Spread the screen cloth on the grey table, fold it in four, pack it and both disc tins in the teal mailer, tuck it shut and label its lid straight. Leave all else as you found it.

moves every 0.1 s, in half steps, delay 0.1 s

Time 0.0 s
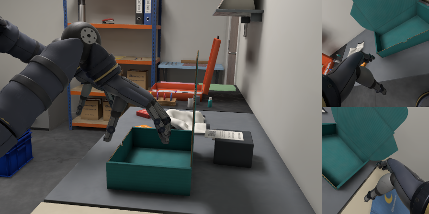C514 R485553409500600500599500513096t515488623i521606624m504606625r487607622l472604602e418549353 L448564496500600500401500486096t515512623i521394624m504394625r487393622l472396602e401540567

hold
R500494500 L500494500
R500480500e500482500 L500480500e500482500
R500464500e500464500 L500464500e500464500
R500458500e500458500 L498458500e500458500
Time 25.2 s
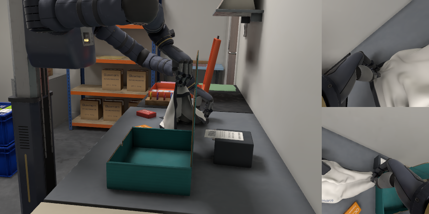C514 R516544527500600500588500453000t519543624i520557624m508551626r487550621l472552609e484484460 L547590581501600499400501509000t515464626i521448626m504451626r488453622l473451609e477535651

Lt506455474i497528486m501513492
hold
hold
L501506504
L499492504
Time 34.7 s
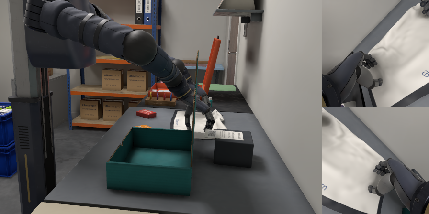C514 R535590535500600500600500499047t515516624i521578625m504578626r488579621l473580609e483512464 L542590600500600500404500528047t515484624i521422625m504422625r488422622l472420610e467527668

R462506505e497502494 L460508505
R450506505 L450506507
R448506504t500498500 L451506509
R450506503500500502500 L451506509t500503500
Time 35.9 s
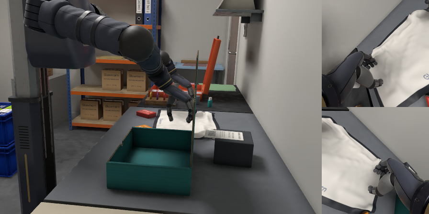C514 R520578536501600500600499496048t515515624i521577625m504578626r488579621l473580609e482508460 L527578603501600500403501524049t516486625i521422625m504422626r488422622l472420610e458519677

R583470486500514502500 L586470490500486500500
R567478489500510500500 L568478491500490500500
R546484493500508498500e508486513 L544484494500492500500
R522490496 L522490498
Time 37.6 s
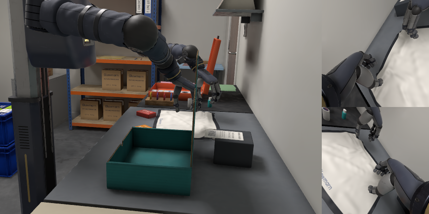C514 R520572549501600499590500543047t515515624i521577625m504578626r488579621l473580609e484501462 L551572584500600500429500571048t516485625i521422625m504422626r488422622l472420610e481521658

R442500550502444500500e509482515 L517502450500556498500
R444500549502444502500e509484517 L516502456500552500500
R448500546500450502500e510486522 L512500465500542500500
R452502539500456500500e511484526 L508498476500528498500
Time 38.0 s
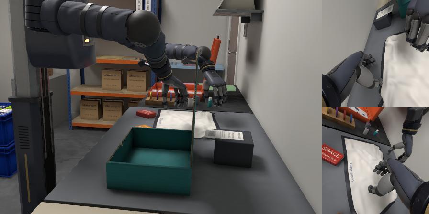C514 R509572559500600500568500574047t515515624i521577625m504578626r488579621l473580609e485498464 L554573574500600500459500591048t516485625i521422625m504422626r488422622l472420610e487522649

R463502531500464500500e511482526 L504500489500514498500
R474500523500474502500e508486521
R486500513e504494511 L500500500
R496500503e502494500
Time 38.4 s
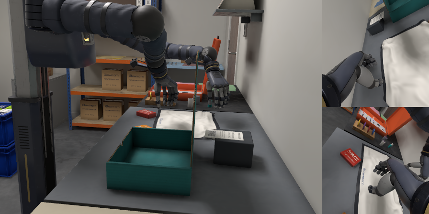C514 R501572566500600500544500590047t515515624i521577625m504578626r488579621l473580609e488494470 L555572571500600500472500596048t516485625i521422625m504422626r488422622l472420610e490521644

R500500498500500500500
hold
hold
hold
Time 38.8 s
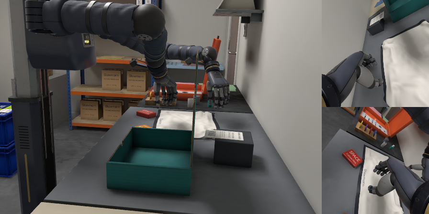C514 R500573566500600500543500590047t515515624i521577625m504578626r488579621l473580609e488494470 L555573571501600500472500596048t516485625i521422625m504422626r488422622l472420610e490522645

hold
hold
hold
R498524509500492500500 L499524492500506500500
R495548519500482500500 L497550484500512500500e503514473
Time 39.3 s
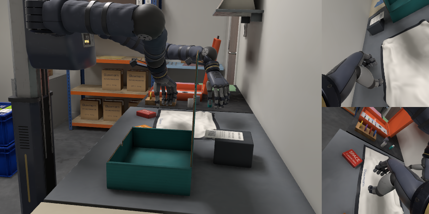C514 R500573567500600500543500590047t515515624i521577625m504578626r488579621l473580609e488494470 L555573571501600500472500596048t516485625i521422625m504422626r488422622l472420610e490523645

R497562525500478500500 L498562480500516502500
R496564523502478500500e504538532 L500564480500518500500
R495550515502486500500e499542516 L499550486
R499528506e496532503 L499528494
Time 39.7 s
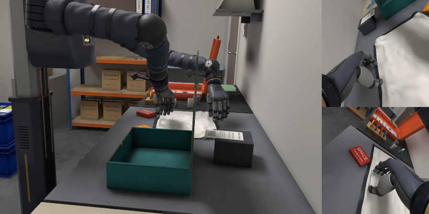C514 R499588572500600500528500596047t515515624i521577625m504578626r488579621l473580609e489502478 L555588566500600500484500599048t516485625i521422625m504422626r488422622l472420610e491528636

R498520502e496524499 L498520498500500500500
R498520500e496520501 L498520500
R500512500e498510500 L500512500
Re498508498 L500510502t499499500
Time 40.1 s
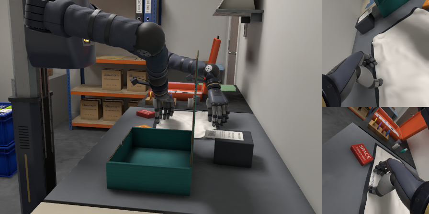C514 R499591572500600500527500596047t514515624i521577625m504577625r488579621l473580609e489505478 L555590566500600499484501599048t515486625i521422625m504422625r488422622l472420610e491529635

Ri500501500
Lt499498499
Rt501505500i500496500m500496500r500496500l500497500 Lt499495499i500504500m500504500r500504500l501503500
Rm500495500r500495500l500496500 Lm500505500r500505500
Ri500495500l500496500 Lt500495500i500504500r500505500l500504500
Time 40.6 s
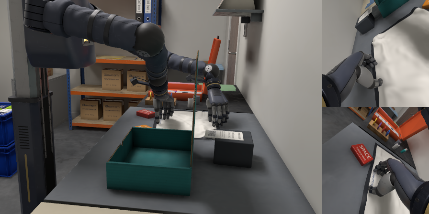C514 R499591572500600500527500596046t514515624i521576625m504576625r488577621l473579609e489506478 L555591566501600499484501599044t515483624i521424625m504424625r488424622l472422610e490529635

Ri500496500m500495500r500495500l500496500 Li500504500m500505500r500506500l500503500
Rt500505500i500495500m500495500r500495500l500496500 Lt500496500i500504500m500505500r500505500l500503500
Rm500495500r500495500l500496500 Li500504500r500506500l500504500
Rt501500500i500495500m500495500r500495500l500496500 Lt500496500i500504500m500504500r500506500l500504500
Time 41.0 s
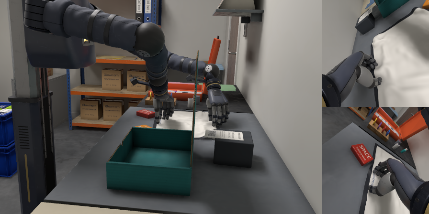C514 R499590572500600500527500596039t514516624i521571625m504570625r488570621l473573609e489506478 L555591566501600499484501599037t514480624i521428625m504429625r488431622l472426610e490529635

Ri500495500m500495500r500495500l500496500 Lt501496500i500504500m500504500r500506500l500504500
Ri500495500m500495500r500495500l500495500 Lt501496500i500504500m500504500r500506500l500505500
Ri500495500m500495500r500495500l500495500 Lt500495500i500504500m500504500r500506500l500505500
Ri500495500m500495500r500495500l500495500 Li500505500m500504500r500506500l500505500
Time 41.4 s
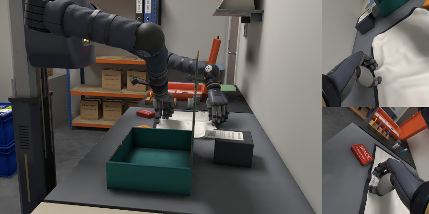C514 R499590572500600500527500596035t514516624i521567625m504565625r488565622l473569609e489506478 L555591566500600499484501599031t515478624i521430625m504433625r488438622l472431610e490529635

Ri500495500m500495500r500495500l500495500 Lt500495500m500504500r500506500l500506500
Ri500494500m500495500r500495500l500495500 Lt500495500i500505500m500504500r500506500l500506500
Ri500494500m500495500r500495500l500495500 Lt500494500i500505500m500504500r500506500l500506500
Ri500494500m500495500r500495500l500495500 Lt500494500i500505500m500505500r500506499l500506500
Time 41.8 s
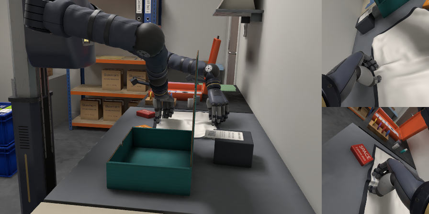C514 R499590573500600501527499596029t515515624i521561626m504558626r488558622l473561609e489506478 L555590566500600499484501599022t515474625i521435625m504438625r488446622l472439610e491529635

Ri500493499m500494499r500495500l500494500 Lt500493500i500506500m500505500r500506499l500506500
Rt500501500i500493499m500494499r500495500l500494500 Lt500493500i500506500m500505500l500506500
Ri500494500m500494500r500495500l500494500 Lt500492499i500506500m500505500l501506499
Ri500495500m500495500r500495500l500494500 Lt500491499i500506500m500505500l501506499
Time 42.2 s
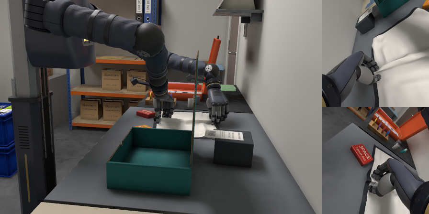C514 R499590572500600501527499596021t515516624i521553625m504551625r488551622l472554610e489506478 L555590566500600500484500599012t515470625i521442626m504444625r488453621l472446610e491529635

Ri500494499m500496500 Lt500490499i500507500m500505500
Rt501515499i500494498m501498499 Li500507499m500505500
Rt502531493i499487494m501494497 Lt500493499i500507498m500505500
Rt504544484i498481490m501490494 Lt500495499i500504499m500501500
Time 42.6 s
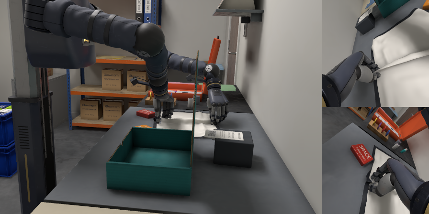C514 R499591572500600500528500596010t515521624i521546624m504547625r488547622l472549610e489506478 L555590566500600499484501599001t515464625i521447626m504449626r488453621l473451609e491529635

Rt505539483i497482490m501489495 Lt502479493i499512496m500505497
R502506500 Lt504465484i498520491m501509495
Ri497480489 Lt506455475i497526487m501512493
Rt504536482m501491494 Lm501513493
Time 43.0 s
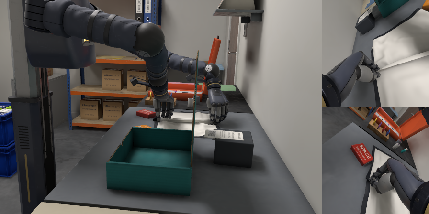C514 R499591572500600500527500596000t516533623i521546624m505544624r488547622l472549610e489506478 L555590566500600500484501599000t515463625i521448626m504448626r488453621l473451609e491529635

Rt504536482
R502504500 L500508502
R502488500t504536482 L500492502
R502472500t504536482 L500476502
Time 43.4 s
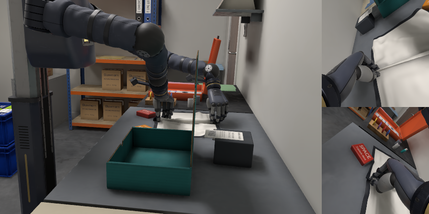C514 R499591572500600500527500596000t516534623i521546624m504543624r488547622l472549610e489506478 L555590566500600500484500599000t515462625i521448626m504448626r488453621l473451609e491529635

R500468500 L502468502
R496472499 L500470500i497527486
R498482498 L498482500
hold
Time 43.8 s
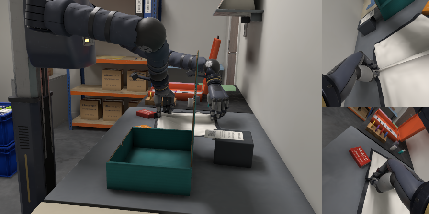C514 R499584572500600500527500596000t516535623i521547625m504543624r488547622l472549610e489501476 L555584566500600500484500599000t515460625i521447626m503450625r488453621l473451609e491527637

hold
hold
hold
R498500500
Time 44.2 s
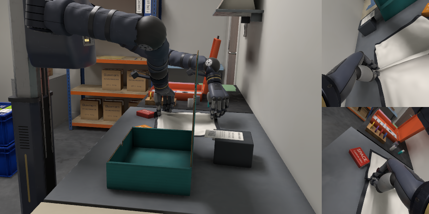C514 R500584572500600500527500596000t516535623i521547625m504543624r488547622l472549610e489501476 L555584566500600500484500599000t515460625i521447626m503450625r488453621l473451609e491527637

L500498498
L502498498
hold
hold
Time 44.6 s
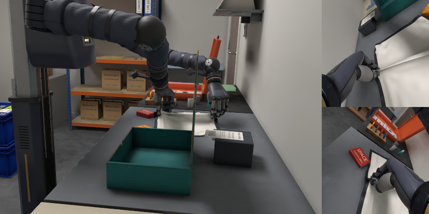C514 R499584572500600500527500596000t516535623i521547625m504543624r488547622l472549610e489501476 L555584566500600500484500599000t515460625i521447626m503450625r488453621l473451609e491527637

hold
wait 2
R500472502 L500472500
R501442508 L501442506
R507426527e510440519 L507426529
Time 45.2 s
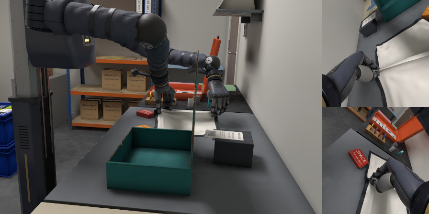C514 R500578573500600500528500596000t516535623i521547625m504543624r488547622l472549610e490497476 L555578566500600500484500599000t515460625i521447626m503450625r488453621l473451609e492524638

R512424551 L512424553500502500500e504460534
R517428568 L516428566
R520436574 L520434574500502500500
R520438574 L520438576500504502500
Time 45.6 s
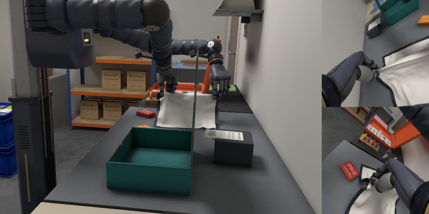C514 R503562586500600500527500596000t516535623i521547625m504543624r488547622l472549610e492486488 L558562580501600500486500599000t515460625i521447626m503450625r488453621l473451609e492516646

R520436572e503490558 L520436574
R518436574e502518553 L518434574500502500500
R516442566e501540549 L516442566500502500500
R510482521e500556510 L510480522500502500500e503486504
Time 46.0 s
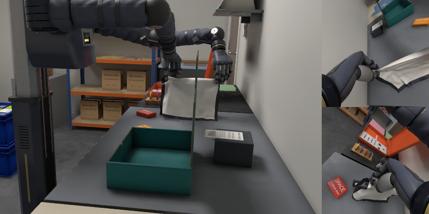C514 R508548602500600500527500596000t516535623i521547625m504543624r488547622l472549610e493489500 L563548596500600499487501599000t515460625i521447626m504450625r488453621l473451609e491509651

R503520471e498564468 L503520471e509504484
R499526427e497540429 L499526427
R494516403e493514408 L494516403
R489514398 L487512401
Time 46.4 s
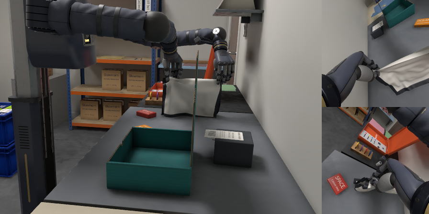C514 R508552589500600500528500596000t516535623i521547625m504543624r488547622l472549610e492497486 L562552583500600500488500599000t515460625i521447626m504450625r488453621l473451609e494511645

R488516405 L488514405
R490532412 L489532410
R493548418 L492548416
R493562422 L494562424
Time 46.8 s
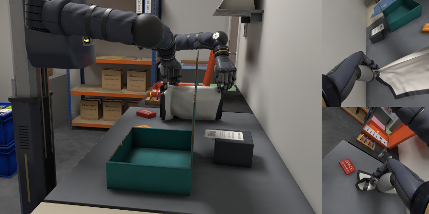C514 R505559569500600500528499596000t516535623i521547625m504543624r488547622l472549610e486502467 L560559563500600500488500599000t515460625i521447626m503450625r488453621l473451609e497515634

R493570428e471524444 L493568430
R492574436e471528453 L492574436
R493576442e470532459 L493578442
R495578450 L495576450
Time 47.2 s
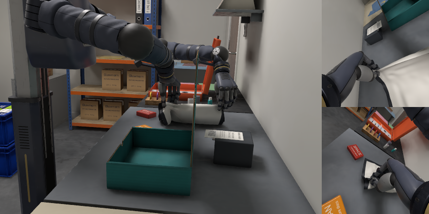C514 R503575554500600500528500596000t516535623i521547625m504543624r488547622l472549610e479508456 L558575548500600500488500599000t515460625i521447626m503450625r488453621l473451609e498522622

R496572456 L496570458
R496556466 L498556468
R496540478 L498538478
R498520490 L498520490
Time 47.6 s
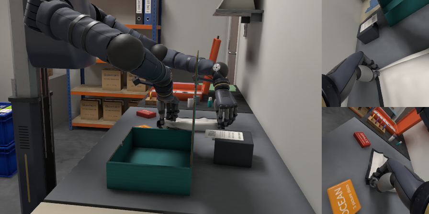C514 R503588547500600500527500596000t516535623i521548625m504543624r488547622l472549610e475514451 L557588540500600500488500599000t515460625i521447626m503450625r488453621l473451609e496527613

hold
hold
hold
hold
L500500502
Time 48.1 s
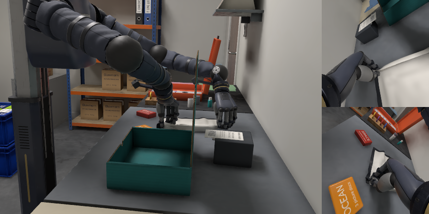C514 R503589546500600500527500596000t516535623i521548625m504543624r488547622l472549610e474514451 L557589540500600500488500599000t515460625i521447626m503450625r488453621l473451609e496528612

hold
L502500502
hold
L500498500
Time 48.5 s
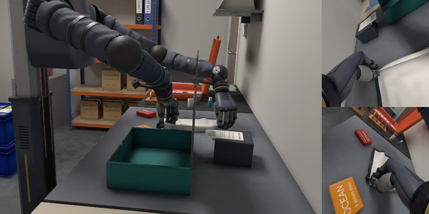C514 R503589547500600500527500596000t516535623i521548625m504543624r488547622l472549610e474514451 L558589541500600500488500599000t515460625i521447626m503450625r488453621l473451609e496528612

hold
Rt503531485i497482491m501496497r499502500l499502500 Lt505463480i497523489m501508495r499497501l499497501
Rt501513495i499500498m500511501r498514502l498511501 L500498500t502486493i499505497m500494499r499491501l497488502
R500498500t499490501i500522501m499529503r499524501l498523501 Lt500515500i499483500m501482500r499474501l498476502
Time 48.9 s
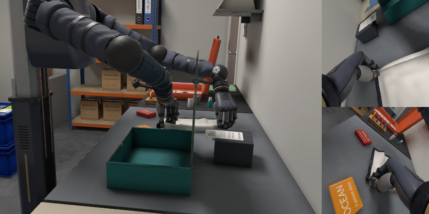C514 R503589547500600500527500596000t516536622i522549625m503546624r487551622l471552610e474514451 L557589540500600500488500599000t515459624i522446627m503449625r487449622l471447610e496528612

R500496500t499480502i500526501m500531502r499526501l500524500 L500496500t499526501i499478500m501478501r500472500l500476500
R500494500t499475503i500522500m501521501r501514499 L500496500t500529501i499479499m501483500r501480499
Rt500486501i500513499m501510499r501509498l501509499 L500496500t500515500i500487499m500487500l502492499
R500496500t500496500l502506499 L500496500t500504499i500495499m500493500l501495499
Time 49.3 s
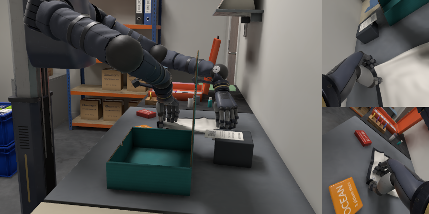C514 R502588547500600500528500596043t515517625i521574626m504575626r487575623l471576610e474514451 L558588540500600500488500599042t515484625i521425626m504427625r487423622l471424610e496527613

R500496500 L500496500
R502480500t500501500 L498480502e506486511
R506454499 L495452507
R516446501500512500500 L486444525500488500500
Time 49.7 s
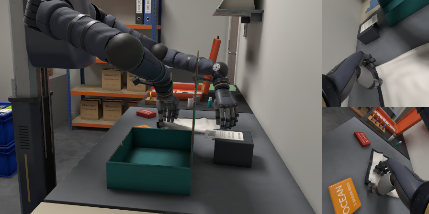C514 R503585546500600500528500596048t515515624i521578625m504578625r487578621l473581609e475513451 L558584541500600500488500599048t515485624i521422625m504422625r488422621l472420609e497526614

R531460500500534500500 L471460554500468500500
R541476500500548500500 L460478579500454502500
R551486503500556500500 L454488590500448502500
R557490501500558500500e508520521 L450492591498446500500
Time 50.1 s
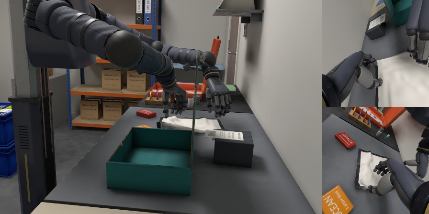C514 R510577546500600500553500585047t515516624i521578625m504578625r487578621l473581609e475511450 L551576554500600500462500593048t515485624i521422625m504422625r488422621l472420609e494524634

R559492499498560500500e513516528 L448492591498446500500
R557492500500558500500 L449492589500446502500
R555492500500554498500 L453492586500448502500
R547494499498548498500 L461494574498456502500
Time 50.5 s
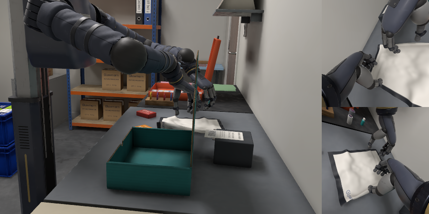C514 R523575546499600500584500554047t515516624i521578625m504578625r487578621l473581609e477515455 L540575575501600500428501570048t515485624i521422625m504422625r488422621l472420609e481523657

R535496502500536500500 L471496554500466502500
R522498500500522500500 L482498534500478502500
R510500498 L492500514
L498500502
